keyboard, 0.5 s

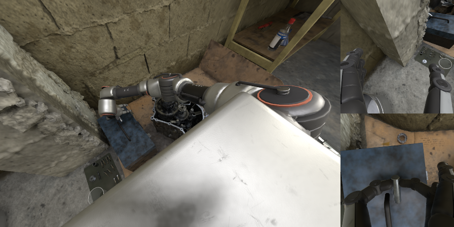R -353 707 427, -20 90 38, 80 -8 60, 9, tips 0 -17 128, 23 84 143, 0 10 130, -23 82 144. L -717 419 -86, 7 60 80, 92 28 -29, 126, tips 0 76 145, 23 -74 147, 0 -74 147, -23 -74 147. Base. Camera 923, 0 85 52, 100 0 0

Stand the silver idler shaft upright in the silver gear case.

R> d1 r24 w1 x9 thumb 0 4 -3 index 0 -5 2 middle 0 -7 -6 ring 0 1 -1
